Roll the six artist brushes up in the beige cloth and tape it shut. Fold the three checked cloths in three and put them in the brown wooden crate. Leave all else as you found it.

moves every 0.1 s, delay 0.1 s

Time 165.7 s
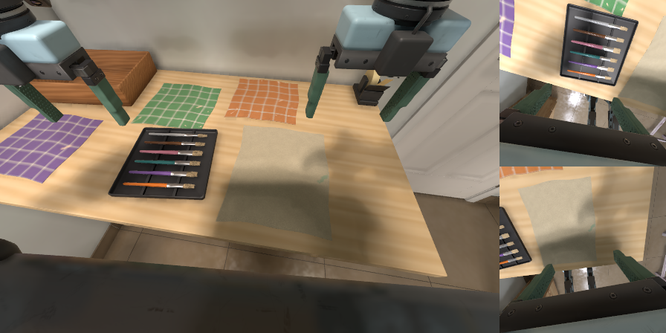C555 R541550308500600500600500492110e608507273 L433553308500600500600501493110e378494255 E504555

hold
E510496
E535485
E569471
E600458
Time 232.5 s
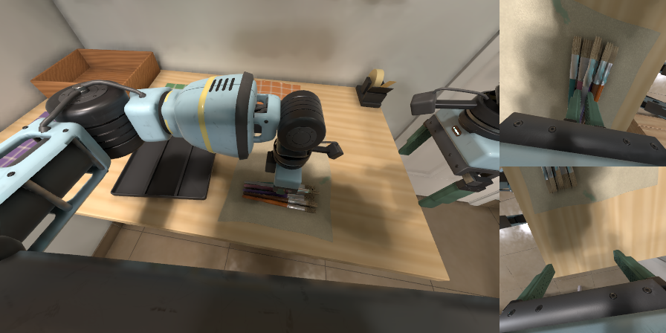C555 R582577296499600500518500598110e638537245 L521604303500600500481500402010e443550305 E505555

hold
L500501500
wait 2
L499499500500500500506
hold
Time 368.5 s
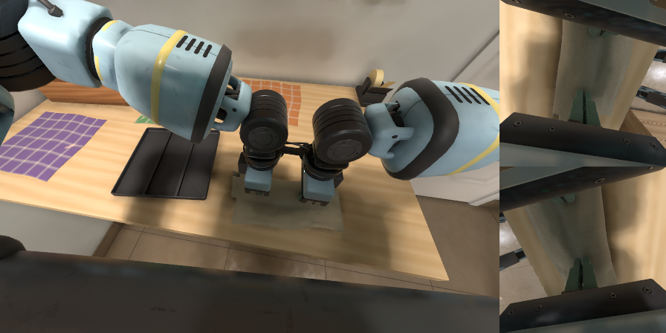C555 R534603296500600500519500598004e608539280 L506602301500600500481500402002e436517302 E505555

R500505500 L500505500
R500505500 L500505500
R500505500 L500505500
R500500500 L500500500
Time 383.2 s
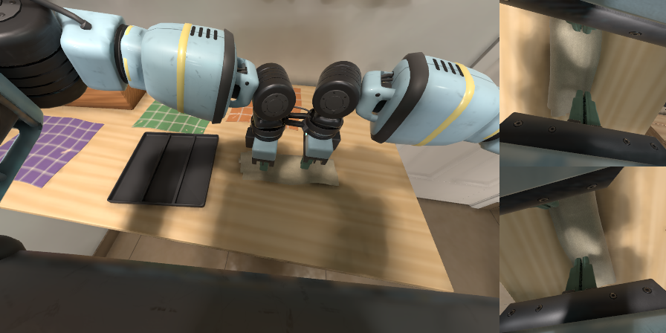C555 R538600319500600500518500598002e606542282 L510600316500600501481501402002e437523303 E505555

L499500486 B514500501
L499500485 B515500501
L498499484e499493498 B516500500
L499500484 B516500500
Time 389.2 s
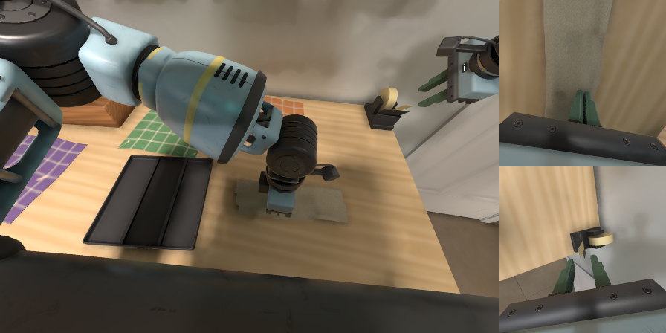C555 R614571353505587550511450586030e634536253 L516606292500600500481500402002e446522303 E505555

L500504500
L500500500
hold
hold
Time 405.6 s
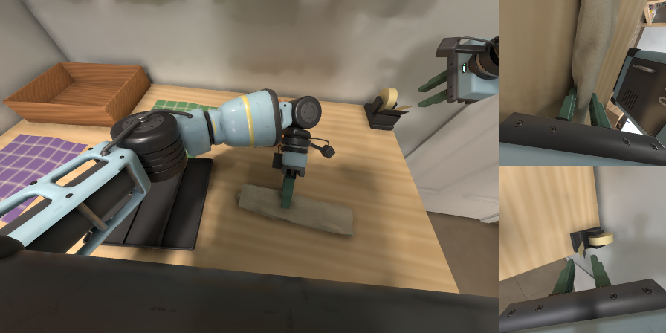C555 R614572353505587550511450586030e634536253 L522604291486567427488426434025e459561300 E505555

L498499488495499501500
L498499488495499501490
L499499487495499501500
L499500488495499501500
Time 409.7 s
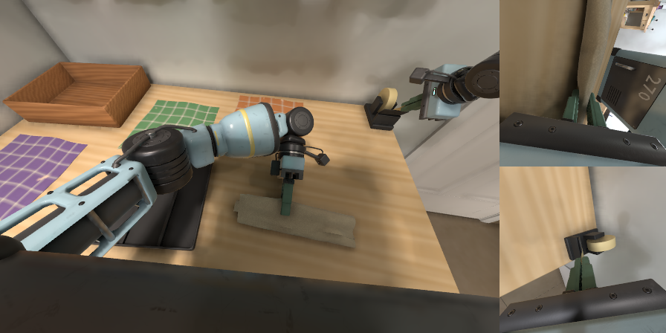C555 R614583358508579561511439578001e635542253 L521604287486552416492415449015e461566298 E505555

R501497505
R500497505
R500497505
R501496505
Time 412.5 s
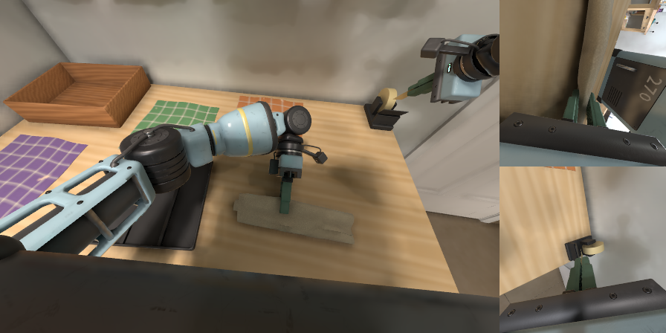C555 R603568352507579561509439579001e635537252 L521605288489553416494415447015e459566298 E505555

R473501482499496500500 L498500505500495500500e491497504
R474501482499497500500e501497498 L498500505501495500500
R474500482499497500500e499496501 L498500506501495500500
R473500482499497500500e500497500 L498500506501495500500
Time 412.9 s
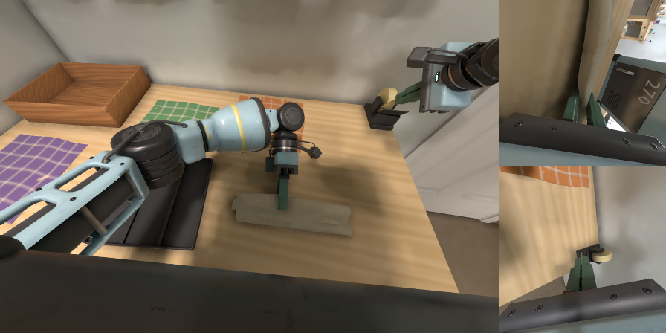C555 R591568344504580560505440579001e635536251 L520604291495554416497416446015e456565300 E505555

R473502482499496500500 L498501505501495500500
R473500483499496500500 L498500505501495500500
R473501482498497500500 L498501505500495500500
R474501482499497500500 L498501506500494500500
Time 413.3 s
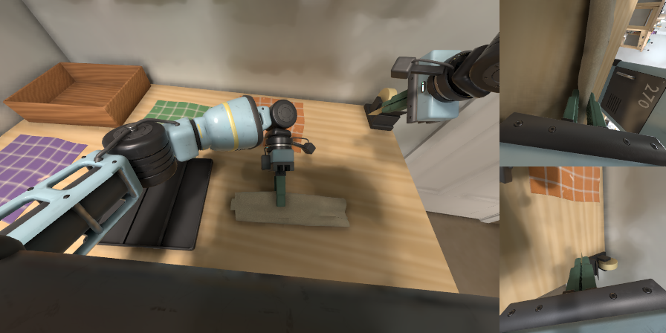C555 R579569336501581559501441581001e634536252 L519605293501555417501417445015e452565301 E505555

R474501482499497500500 L498501506501494500500
R473501482499497500500 L498500505501495500500
R473500482499496500500 L497500505500495500500
R473501482499496500500e494494509 L496500505500495500500
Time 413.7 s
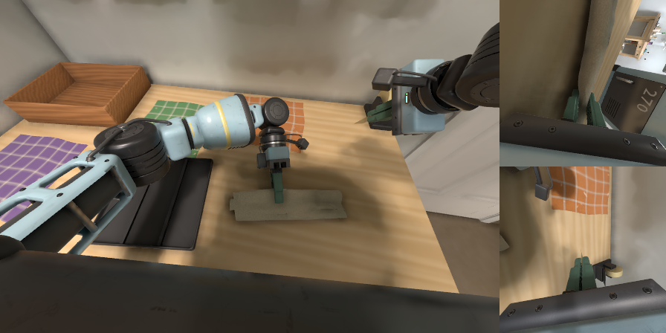C555 R568569329498581558497442581001e633535255 L518605295508556417506417444015e448566301 E505555

R472505482499497500500 L497500505500495500500
R471508482499497500500 L497500505500495500500
R470509483498497500500 L497500505500495500500
R470509483498497500500 L497500505500495500500
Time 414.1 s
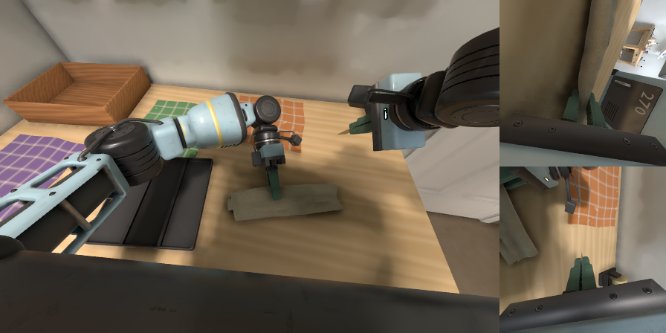C555 R555572321496582557494443582001e628534261 L517605297514556418510417445015e444566301 E505555

R470510483499497500500 L497500505500495500500
R470510482499496500500 L497500505500495500500
R470510482498496500500 L498500506
R469510483499497499500e478499522 L498500506
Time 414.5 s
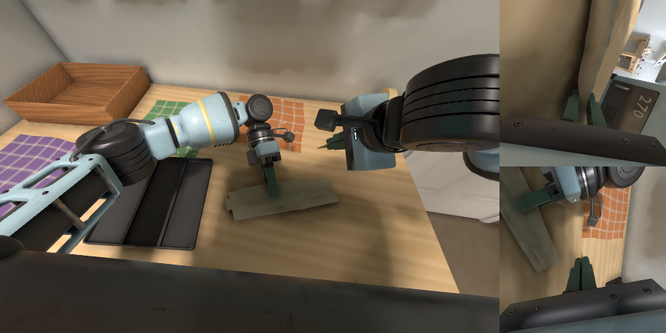C555 R542576313493583555490445583001e622535269 L516605300520556419514417446015e441566302 E505555

R469510483499497499500e477498522 L499500506
R470509483499497500500e477499520 L499500506
R470509482498497500500 L498501506
R472508484499497500500 L498500506
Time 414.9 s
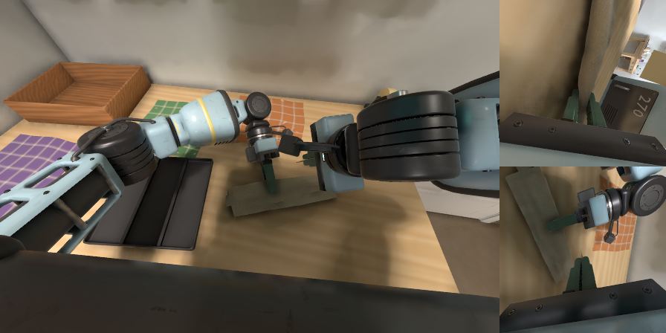C555 R529580306491584553486446583001e610535279 L515605302520556419514417446015e442566302 E505555

R482506490499498500500
hold
hold
hold
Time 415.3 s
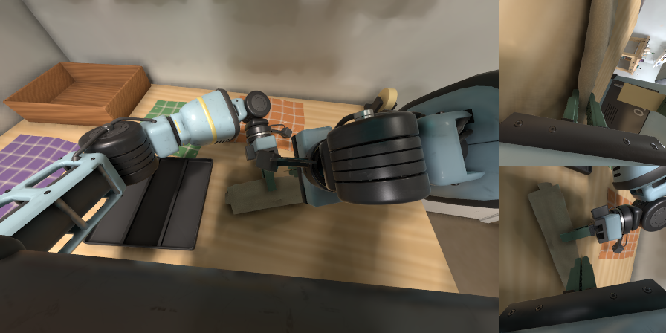C555 R524582303490585552484447583001e606536282 L515605303519556419514417446015e442566302 E505555

hold
R500505498
R501511496501499500500
R501513496
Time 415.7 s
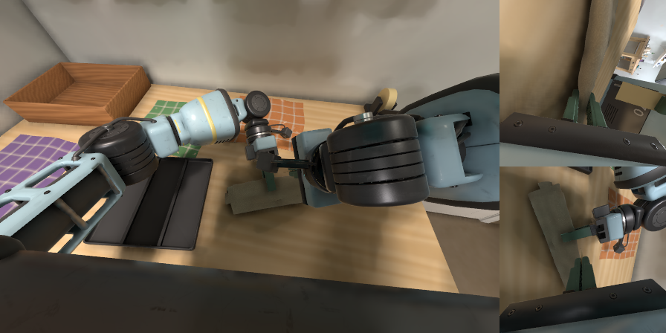C555 R525584302490584553484446583001e606537282 L515605303520556419514417446015e442566302 E505555

R501513496
R500513496
R500512496501499501500
R500509497
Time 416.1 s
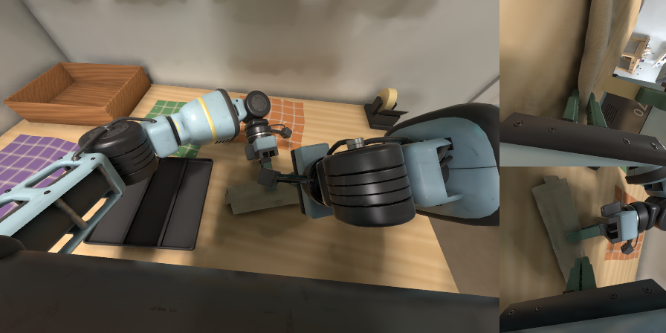C555 R525589301489584553484446582001e607541281 L515605303520556419514417446015e442566302 E505555

R501507498500500500500
R500506500
R500506500
R500505498
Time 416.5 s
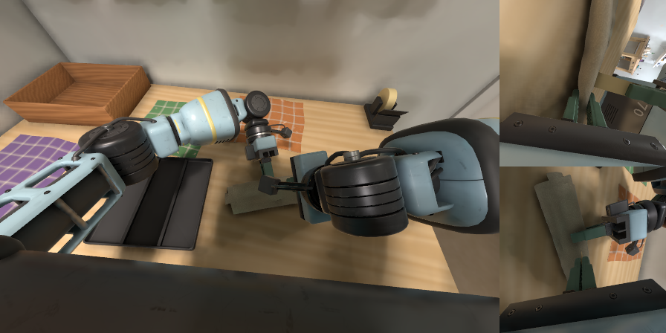C555 R525592300489584553484445582001e607543281 L515605303520556419514417446015e442566302 E505555

R501504497499500500500
R501504498498500499500
R501504498
R500505497498500500500
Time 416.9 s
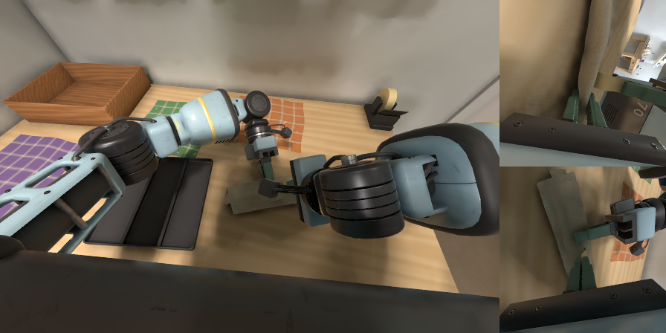C555 R525594299490585552483447583001e607544281 L515605303520556419514417446015e442566302 E505555

R500505497498500500500
R501505498498500499500
R501505498497500499500
R501506498497500499500
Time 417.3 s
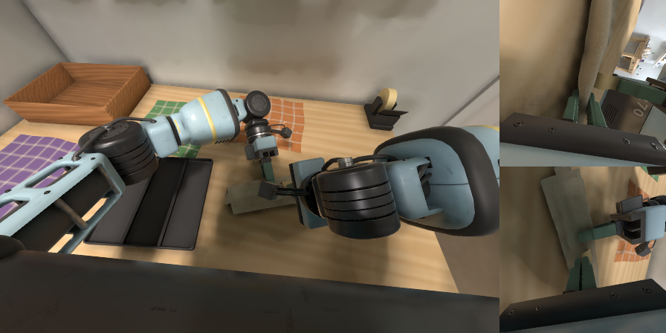C555 R525596298491587549483450585001e607545281 L515605303520556419514417446015e442566302 E505555

R501506498497500500500e501500499
R500506497497499500500e499498500
R500505498497500499500
R500503499498500499500
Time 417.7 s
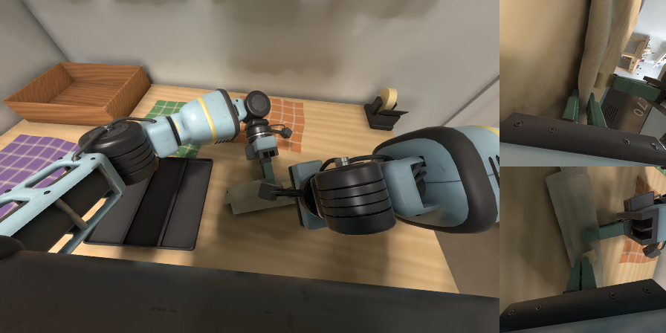C555 R526598297491589545483454587001e607545282 L515605303519556419514417446015e442566302 E505555

hold
hold
hold
R500502499498500500500
R500505498495500500500
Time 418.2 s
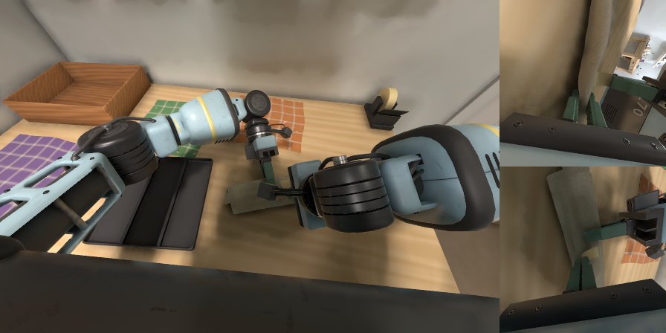C555 R526598297491589544482455587001e607545282 L515605303520556419514417446015e442566302 E505555

R501506498494500499500
R501506499495500499500
R500506499495500499500
R500506498494500499500
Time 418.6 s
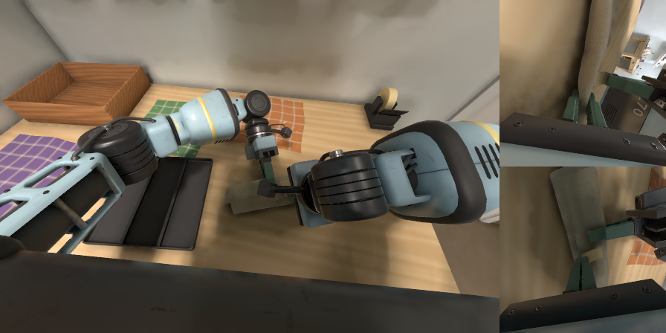C555 R526601296492592537482462591001e607546281 L515605303520556419514417446015e442566302 E505555

R500504498495500499500
R500504499495500499500
R500504500495500499500
R500503500495500499500
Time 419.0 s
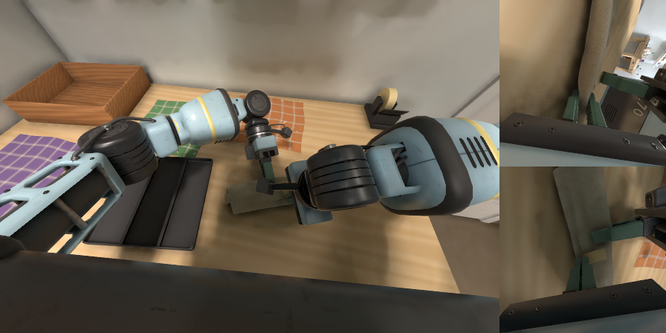C555 R526603296493595531482468593001e606546282 L515605303520556419514417446015e442566302 E505555

R500503500496500499500
R500503500496500499500
R500504499
R500503499
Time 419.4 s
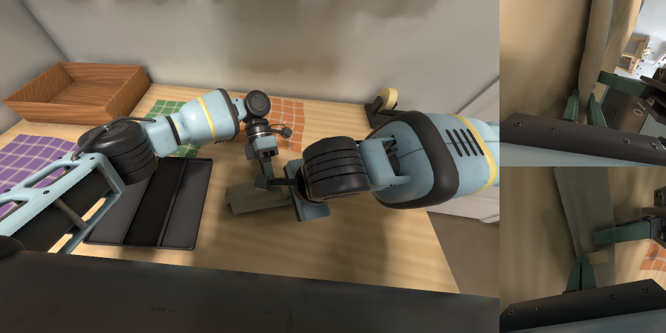C555 R526604296495597524481475595001e605547282 L515605303519556419514417446015e442566302 E505555

R500503500499500500500
R500503500
R501504500
R501504500
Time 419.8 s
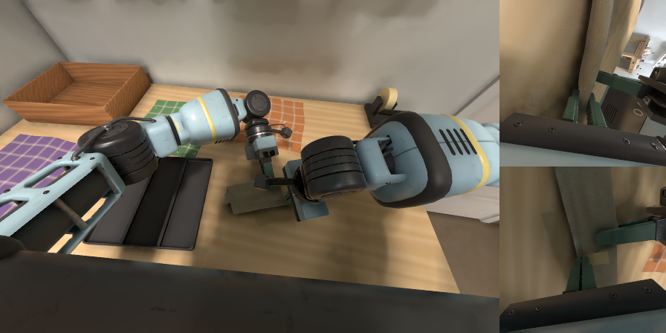C555 R526606296495597523481476595001e605548282 L515605303519556419514417446015e442566302 E505555

R500503500499500500500
R500499500500500500500
hold
hold
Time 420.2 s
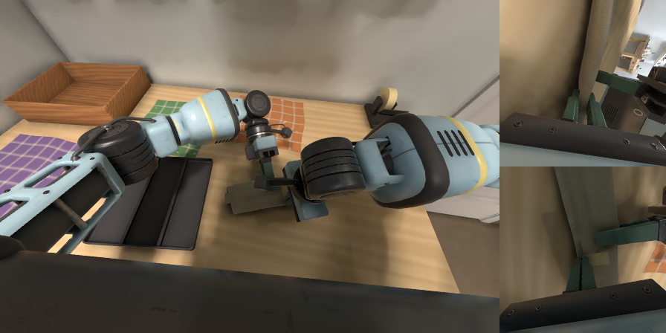C555 R526606296495597524481476595001e605548282 L515605303519556419514417446015e442566302 E505555

hold
hold
hold
R500500500499500499500
R500501500
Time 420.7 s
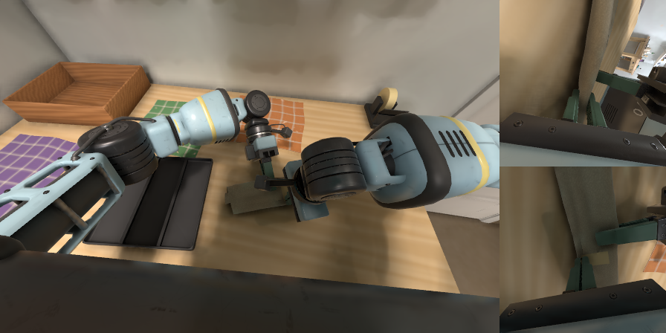C555 R526606296495597523481476595001e605548282 L515605303519556419514417446015e442566302 E505555

hold
R500502500
hold
hold
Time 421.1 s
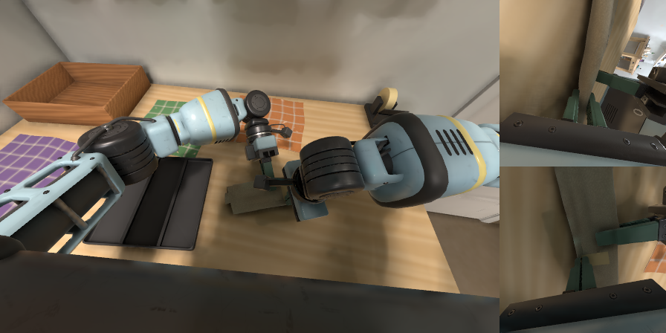C555 R526606296495597523481476595001e605548282 L515605303520556419514417446015e442566302 E505555

hold
hold
R500502500
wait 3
R500502500499500500500
R500503500498500500510
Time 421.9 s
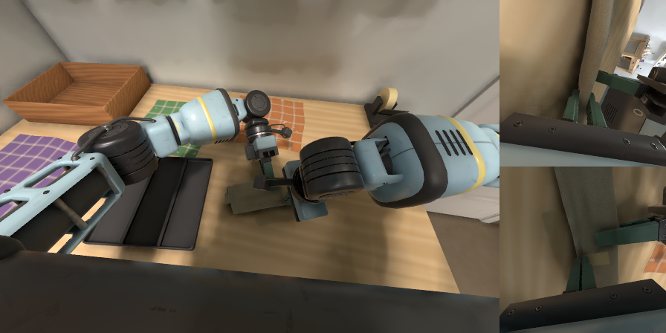C555 R526606296495597523481477595001e605548282 L515605303520556419514417446015e442566302 E505555

R500504499498500500507
R501504498498500500510
R501502497498500500500
R501503497498500500505
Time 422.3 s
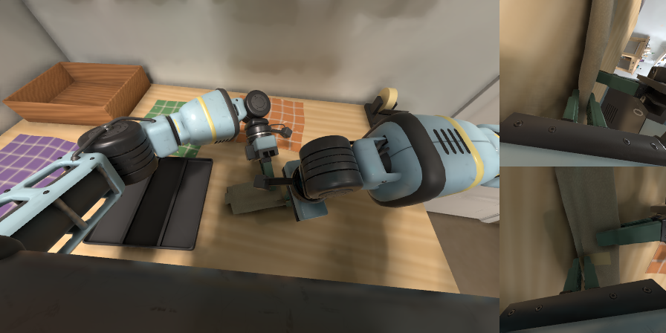C555 R526607296495598521481479596011e605548282 L515605303520556419514417446015e442566302 E505555

R501503497498500499500
R501502496498500499505
R501503497
R500502497498500500505
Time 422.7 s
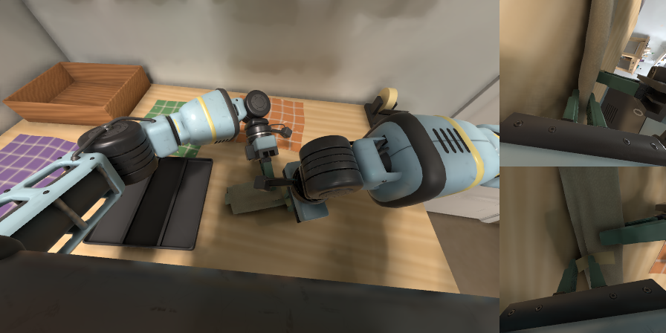C555 R526607294496598519481481596021e605548282 L515605303520556420514417446015e442566302 E505555

R501502497
R501503497498500500500
hold
R500502499
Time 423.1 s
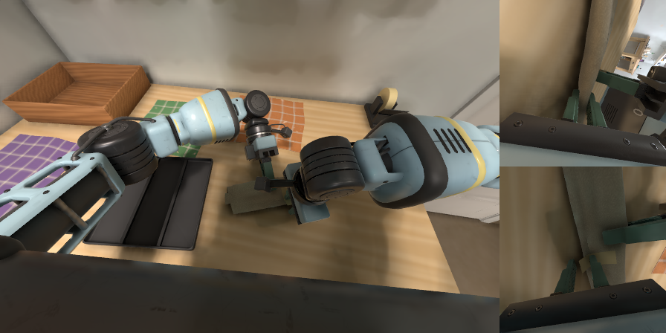C555 R526607293496598518481482597026e605548282 L515605303520556420514417446015e442566302 E505555

hold
hold
hold
R500497500
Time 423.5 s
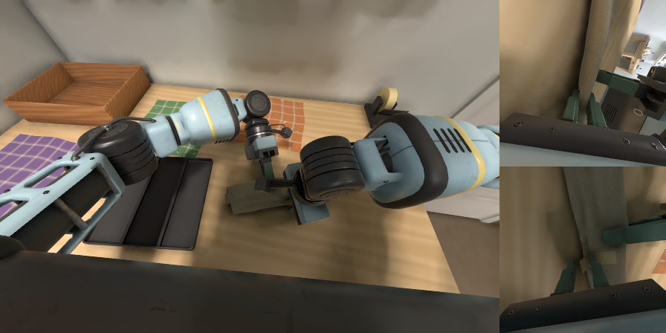C555 R526607293496598517481482597026e605548282 L515605303519556419514417446015e442566302 E505555

R500491500
R500487500
R500486500500499500495
R499489504505500501500
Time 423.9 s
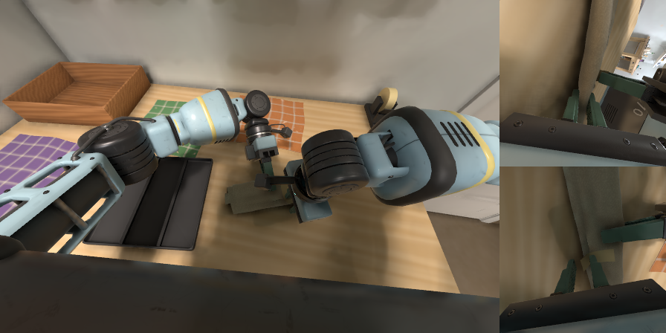C555 R526603293496599517481483597026e605546282 L515605303520556419514417446015e442566302 E505555

R498492507509500502493
R498494509512500502500
R498494509512500502495
R498494509512500502500
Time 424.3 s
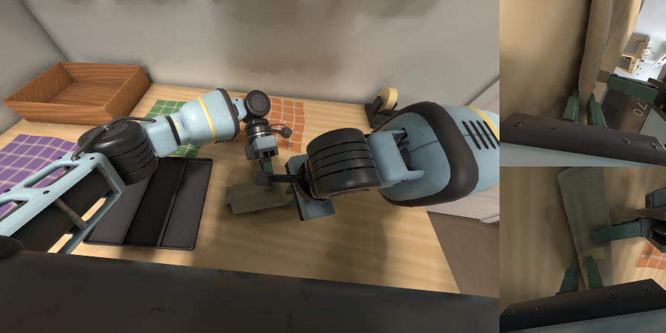C555 R526599296494595530481469593010e606545282 L515605303520556419514417446015e442566302 E505555

R498495509512500502500
R498499508510500502500
R498502507508500502490
R499504507507500501500
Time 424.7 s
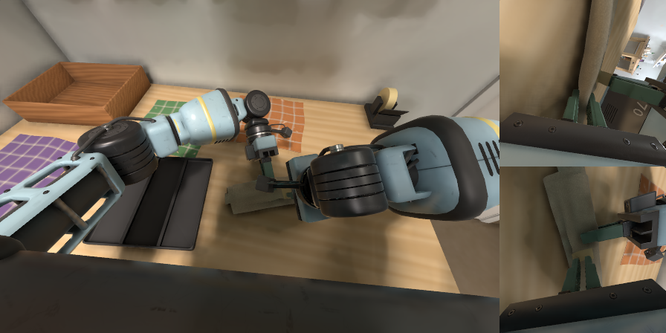C555 R525598300491589545482454587003e606546282 L515605303520556419514417446015e442566302 E505555

R499504507506500501500
R499503504504500501500
R499501501
hold
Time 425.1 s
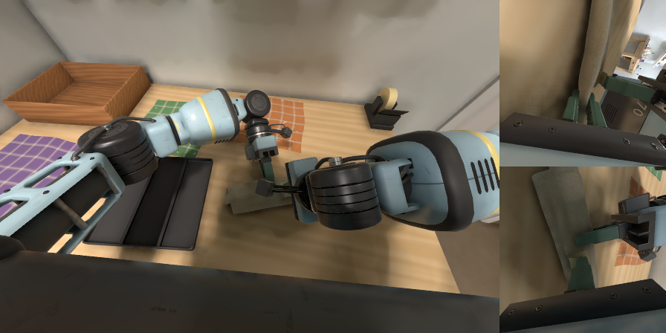C555 R524599302490585551483448584000e606547282 L515605303520556419514417446015e442566302 E505555

hold
R501496500e501494500
R501492500e501491500
R500491499
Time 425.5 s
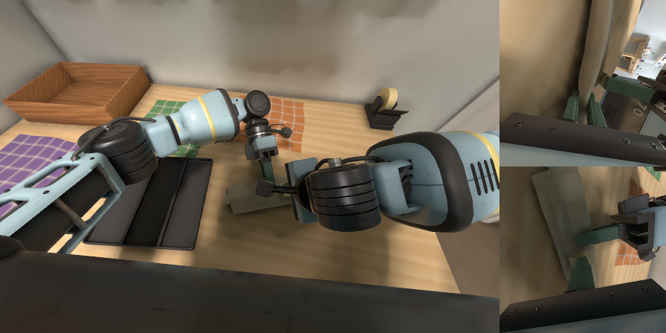C555 R524598302490585551483448584000e606545282 L515605303520556419514417446015e442566302 E505555

R500491499501500500500
R500492500
R500492502
R499492503
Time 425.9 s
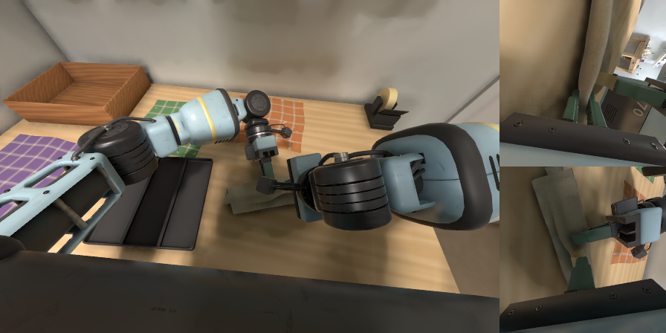C555 R524595302490585552483447583000e606543282 L515605303520556419514417446015e442566302 E505555

R499493502
R499496501
hold
hold
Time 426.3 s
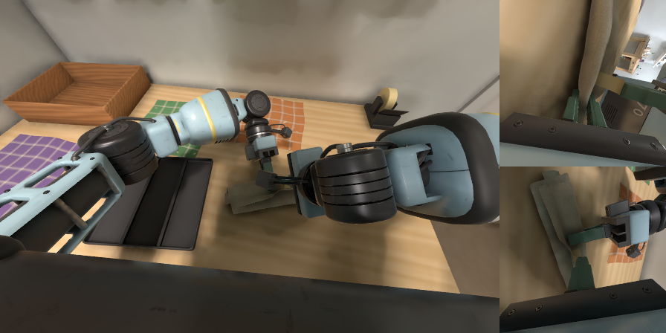C555 R524592303490585552483447583000e606542282 L515605303520556419514417446015e442566302 E505555

hold
R501501499499500500500
R501502496
R502502495498500500500
R502502494498500500500
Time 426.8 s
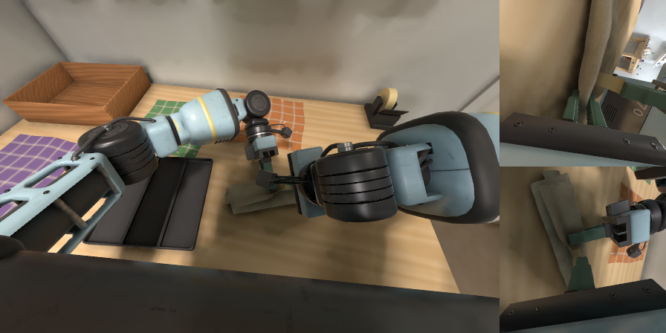C555 R524593302490585551483448584000e607542282 L515605303520556419514417446015e442566302 E505555

R501503494498500500500
R501503494497500500500
R501503495497500499500
R502503495497500499500
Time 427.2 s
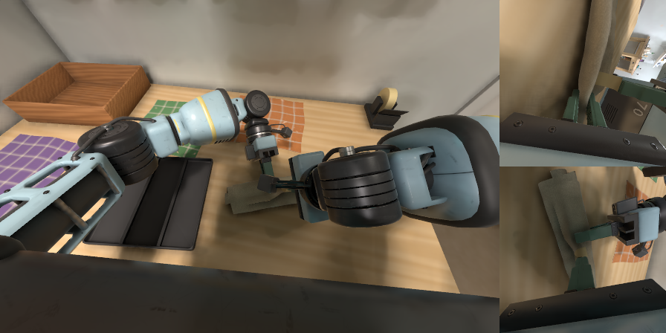C555 R525594299490587548483451586000e607543281 L515605303520556419514417446015e442566302 E505555

R501504495497500499500
R501504495497500500500
R501505495497500500500
R501505496497500499500
